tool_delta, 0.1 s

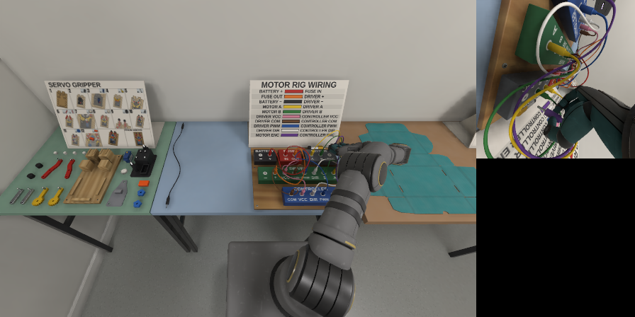R 396 599 544, -23 42 88, -96 6 -27, 1, tips 16 29 90, 16 46 92, 5 38 53. Base. Head 0 52. Camera 702, 0 79 62, 100 0 0

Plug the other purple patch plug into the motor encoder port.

R521501507500500500499t502517491i504483487m500500500
